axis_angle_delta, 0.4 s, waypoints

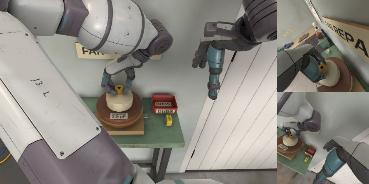R 505 57 1120, 0 0 -100, 100 0 0, 119, tips 21 -14 152, 30 130 154, 6 130 155. L 639 310 959, 0 1 -100, 5 -100 -1, 23, tips 18 -36 153, 34 -81 154, 8 -79 154. Base. Camera 75 273 1432, 75 -5 -65, -3 -100 4

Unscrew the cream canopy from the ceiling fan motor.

right position: 0.0 0.0 0.0; thumb: 0.0 0.0 0.0; index: 0.0 0.0 0.0
left position: 0.2 0.0 0.2; rotation: 0.00 0.00 -1.00 15.4; gripper: 2.7; thumb: 0.0 0.2 0.0; index: 0.0 -0.2 0.0; middle: 0.0 -0.2 0.0
base: 0.0 0.0 0.0
